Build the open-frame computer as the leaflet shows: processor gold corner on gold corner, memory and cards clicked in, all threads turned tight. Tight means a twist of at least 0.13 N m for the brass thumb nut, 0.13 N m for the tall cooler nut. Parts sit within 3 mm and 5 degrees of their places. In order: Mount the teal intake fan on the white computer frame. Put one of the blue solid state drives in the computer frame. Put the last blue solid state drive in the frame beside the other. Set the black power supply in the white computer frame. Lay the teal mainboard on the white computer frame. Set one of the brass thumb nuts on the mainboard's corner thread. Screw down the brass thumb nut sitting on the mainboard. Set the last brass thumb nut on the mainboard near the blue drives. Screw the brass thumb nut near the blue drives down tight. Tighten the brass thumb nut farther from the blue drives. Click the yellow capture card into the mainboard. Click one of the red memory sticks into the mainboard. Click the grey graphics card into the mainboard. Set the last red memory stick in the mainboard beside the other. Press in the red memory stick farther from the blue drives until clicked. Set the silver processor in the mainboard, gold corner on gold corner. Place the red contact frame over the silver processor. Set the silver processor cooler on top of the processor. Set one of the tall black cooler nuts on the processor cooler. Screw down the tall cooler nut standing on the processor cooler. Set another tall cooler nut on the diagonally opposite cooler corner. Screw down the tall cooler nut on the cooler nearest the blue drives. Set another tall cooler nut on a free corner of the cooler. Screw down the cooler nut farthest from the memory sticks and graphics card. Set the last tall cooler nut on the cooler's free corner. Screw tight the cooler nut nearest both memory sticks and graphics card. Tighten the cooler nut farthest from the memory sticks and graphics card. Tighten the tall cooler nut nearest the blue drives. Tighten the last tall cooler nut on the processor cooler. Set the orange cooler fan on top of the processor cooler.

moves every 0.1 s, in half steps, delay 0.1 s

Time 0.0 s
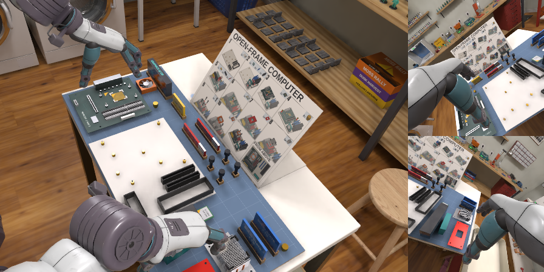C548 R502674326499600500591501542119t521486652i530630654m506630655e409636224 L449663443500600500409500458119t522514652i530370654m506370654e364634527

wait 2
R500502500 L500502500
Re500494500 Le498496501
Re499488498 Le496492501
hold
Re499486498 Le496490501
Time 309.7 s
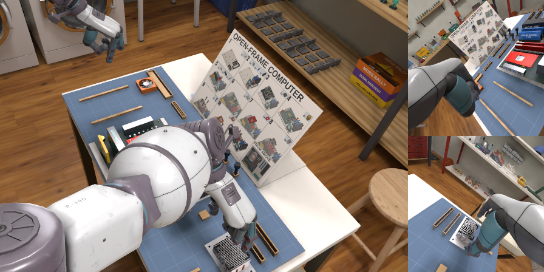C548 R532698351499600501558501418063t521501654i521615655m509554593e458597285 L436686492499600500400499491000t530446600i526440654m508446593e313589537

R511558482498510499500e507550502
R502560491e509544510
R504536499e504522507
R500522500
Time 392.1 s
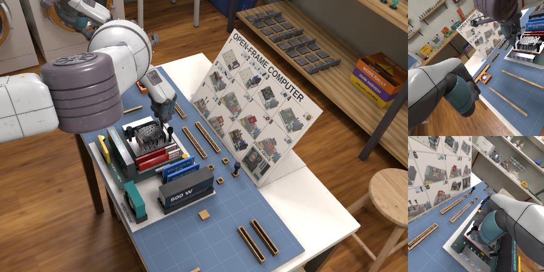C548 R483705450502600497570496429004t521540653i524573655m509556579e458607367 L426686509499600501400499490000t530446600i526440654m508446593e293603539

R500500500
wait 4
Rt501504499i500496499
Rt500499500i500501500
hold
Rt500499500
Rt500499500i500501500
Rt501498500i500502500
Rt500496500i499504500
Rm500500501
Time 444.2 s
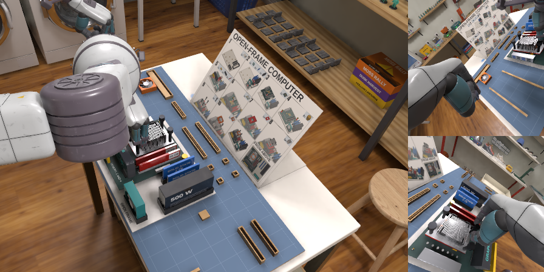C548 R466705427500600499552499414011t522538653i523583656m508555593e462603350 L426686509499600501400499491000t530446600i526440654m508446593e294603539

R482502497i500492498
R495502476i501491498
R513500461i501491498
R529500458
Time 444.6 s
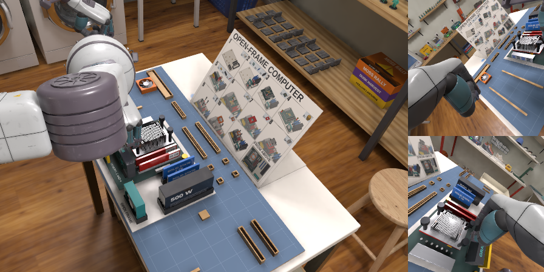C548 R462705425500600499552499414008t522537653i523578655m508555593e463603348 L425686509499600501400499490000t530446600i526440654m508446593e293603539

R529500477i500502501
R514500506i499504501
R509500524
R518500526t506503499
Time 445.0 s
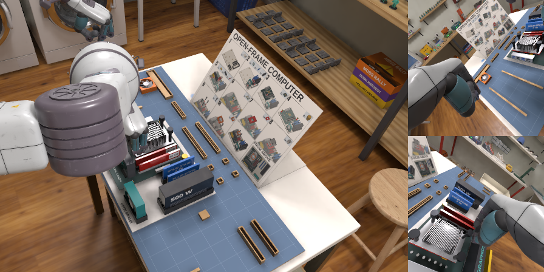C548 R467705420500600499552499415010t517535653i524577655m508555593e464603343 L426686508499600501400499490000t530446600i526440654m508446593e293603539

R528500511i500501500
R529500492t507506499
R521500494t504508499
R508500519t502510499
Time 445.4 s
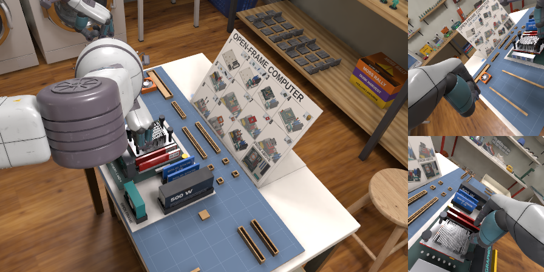C548 R471705423500600499552499415015t523531654i523579655m508555593e463603345 L426686509499600501400499490000t530446600i526440654m508446593e293603539

R486500537t499509499
R466500541t498503499
R466500525t497498500
R481500499t497496500
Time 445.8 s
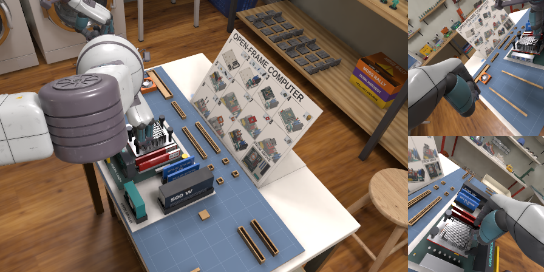C548 R469705428500600499552499414005t524541653i523579655m508555593e462604350 L426686509499600501400499491000t530446600i526440654m508446593e294603539

R487500483
R480502481i499495499
R474500491i499494499
R474500503i500493499
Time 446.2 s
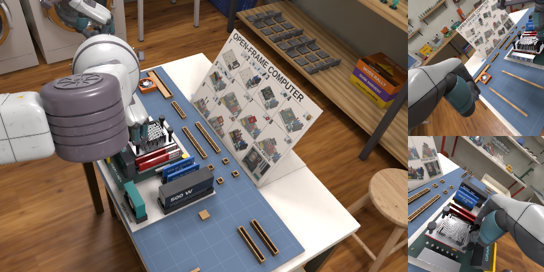C548 R466705427500600499552499414011t521538653i523583656m508555593e463604350 L426686509499600501400499491000t530446600i526440654m508446593e294603539

R485500498i501492498
R495502476i501490498e504490478
R513500459i501490498
R531500457i500496499
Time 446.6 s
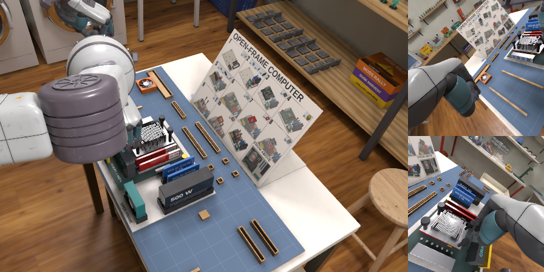C548 R462705424500600499552499414008t521537653i524576654m508555593e463603346 L426686509499600501400499490000t530446600i526440654m508446593e293603539

R531498478i499502500
R514500506i499504501
R509500522i499504501
R518500526t506503501
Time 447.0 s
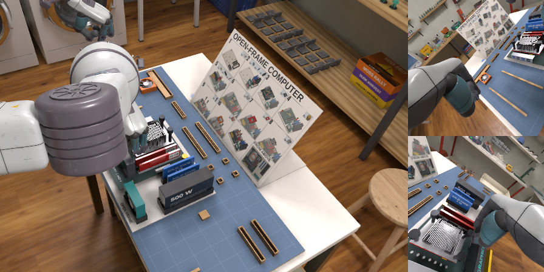C548 R467705421500600499552499415010t517535653i523577655m508555593e463603345 L425686508499600501400500490000t530446600i526440654m508446593e293603539

R529500512t507504500
R529500493t508506500i500501500
R521500494t505508499
R506500519t502510498
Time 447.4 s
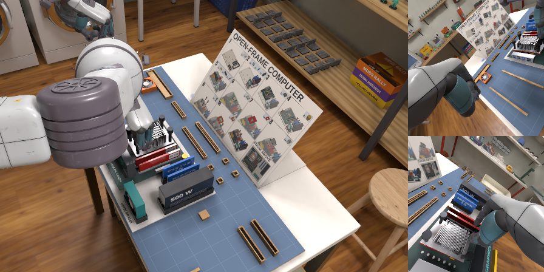C548 R471705423500600499552499414014t525532654i523578655m508555593e463603345 L426686509499600501400499490000t530446600i526440654m508446593e293603539

R484500538t499508498
R466500541t498502499
R467500524t497498500
R481502499t497496501
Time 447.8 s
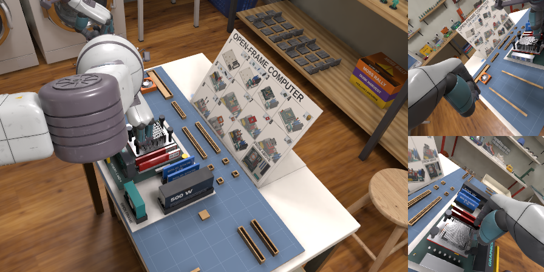C548 R469705428500600499552499414005t525541652i523579655m508555593e462604351 L426686509499600501400499491000t530446600i526440654m508446593e294603539

R487502483
R480502481i499495499
R474500491i499494499
R474500503
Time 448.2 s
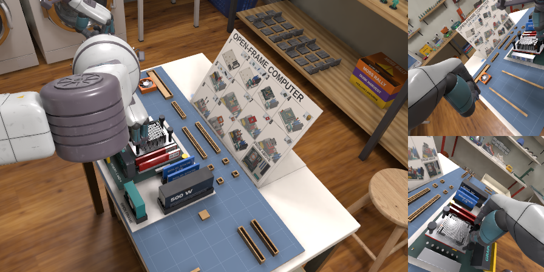C548 R465705426500600499552499415011t522537653i523583656m508555593e463604349 L426686508499600501400499491000t530446600i526440654m508446593e294603539

R482500497i501492499
R495502474i501490498
R513500461i501490498e505486461
R531500457i500496499
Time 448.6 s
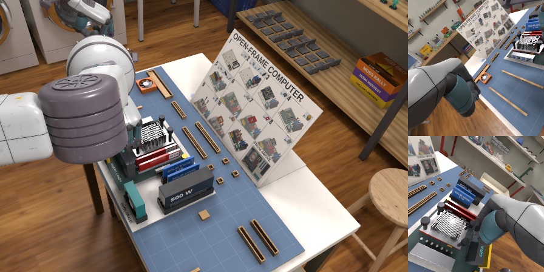C548 R463705423500600499552499414008t522537653i524576655m508555593e463603346 L425686509499600501400499490000t530446600i526440654m508446593e293603539

R529500479i500502500
R514502504i499504501
R509500524i499504501
R518500526t505503499
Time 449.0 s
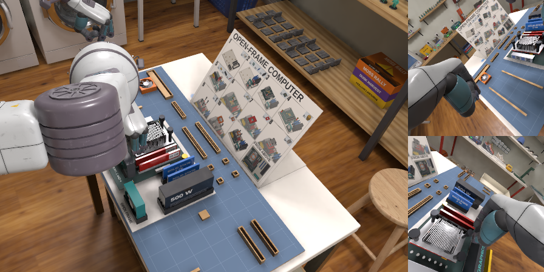C548 R467705420500600499552499415010t517535653i523577655m508555593e463603345 L425686508499600501400499490000t530446600i526440654m508446593e294603539

R529500512t507504499
R529500493i500501500
R521498492t505508499
R505492509t501509499
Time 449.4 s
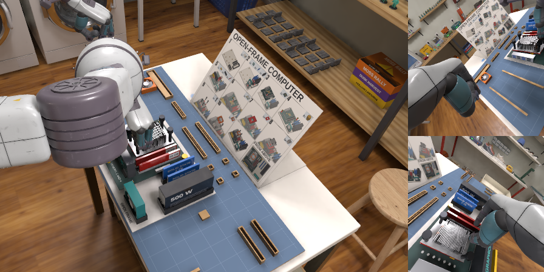C548 R471705423500600499552499414014t525532654i523578655m508555593e463603345 L426686509499600501400499490000t530446600i526440654m508446593e293603539

R494492521t499508499
R492494517t498505499
Rt497500500
Rt497497500
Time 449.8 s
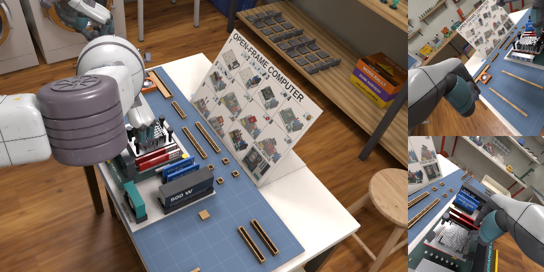C548 R471704426500600499552499414005t524541653i523579655m508555593e463603348 L426686509499600501400499491000t530446600i526440654m508446593e294603539

hold
hold
Li499499500
Lt499499509i499489503m500500505
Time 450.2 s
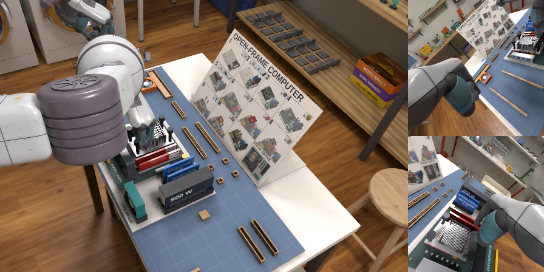C548 R471704425500600499552499414008t522538653i523579655m508555593e463603348 L426686509499600501400499491000t530446600i526440654m508446593e294603539

Lt497509534i499474505m499497524
Lt494537552i501447504m499471550
Lt493560542i504441498m501433553
Lt495558519i507456496m502436535
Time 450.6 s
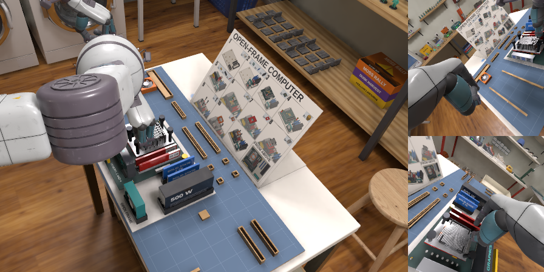C548 R471704426500600499552499414008t521538653i523579655m508555593e463603348 L426686509499600501400499490026t525465645i526405659m507433633e294603539

Lt498533502i507477495m502458512
Lt499515497m501480500
hold
hold
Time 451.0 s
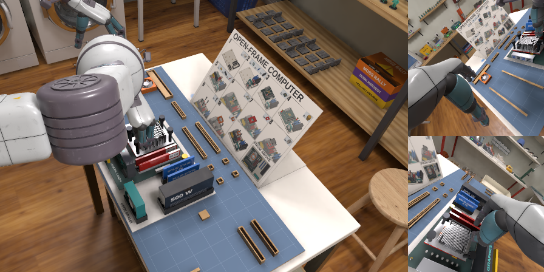C548 R471704426500600499552499414008t521538653i523579655m508555593e463603348 L426686509499600501400499491119t522512652i533371654m509374655e294603539

hold
R500486500 L501500498t500495501i500504501m500501500
R501470498 L504500493500502500500t500491502i500507501m500505500
R507448488500494500500 L506500486500504500500t500488501i500510500m500509500
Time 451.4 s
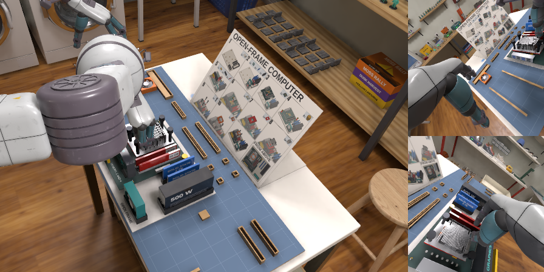C548 R471702426500600499552499414008t521538653i523579655m508555593e463601347 L426686508499600501400499491118t521511652i533373654m509371654e294603539

R515438475500484500500 L510502476500508500500t500488501i500510500m500510500
R531450449500468500500 L513500467500510500500t500489500i500510500m500511500
R548472423500454500500e501456398 L517500460500512500500t500490500i500510500m500511500
R561488403501440502500e497460361 L523502452500514500500t500489500i500511500m500511500
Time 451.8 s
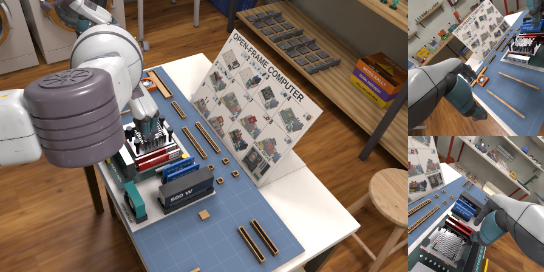C548 R476691418500600499565499424008t521538653i523579655m508555593e464592332 L428686503499600501400499497091t521496654i533386655m509384654e299602539

R569490394502432501500e488468339 L527502444500516500500t500489500i500511500m500511500e545488497
R571492387502430499500e475480322 L530502437500518500500t500490500i500511500m500511500e551482497
R571490387502428499500e463488317 L530498433500520500500t500491500i500511500m500511500
R571494387502428499500e449498317 L529502429500520500500t500491500i501511500m500511500
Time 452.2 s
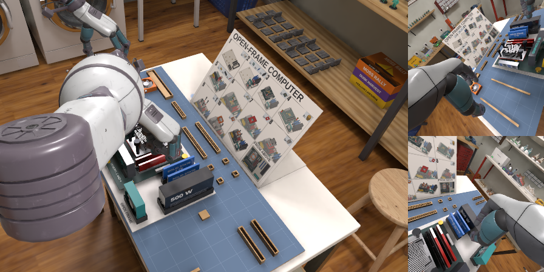C548 R491689396500600499593500464008t521538653i523579655m508555593e460587297 L434686491500600501400500509064t521484654i533400655m509398654e310599539

R571494387502428499500e437512320 L530504431500520500500t500492500i501511500m500511500
R572492389502430499500e429520335 L530504433498520501500t500491500i500511500m500511500
R570490392504432499500e424520355 L531500435498520501500t500491500i500511500m500511500
R563496400504440499500e433524386 L526506440500518500500t500490500i500505500m500511500
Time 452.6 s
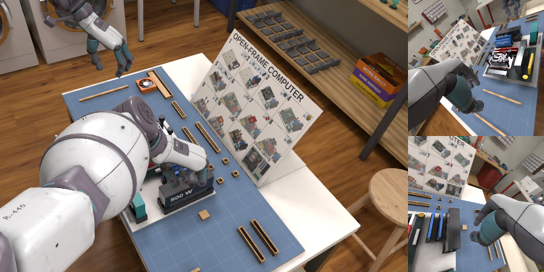C548 R506688373500600498599501516008t521538653i523579655m508555593e447589264 L441687477499600501403499524040t521473654i534414655m509412655e323597537

R554494415504446499500e444518414 L524500447499516498500t500490500i500506500m500505500
R553490424502450499500e457516440 L525496449499516498500t500495500i500504500m500505500
R546498430502456501500e467530451 L524506445498516501500t500496500m500503500
R546494437502462501500e471530458 L530500439498518501500t500497499m500503499
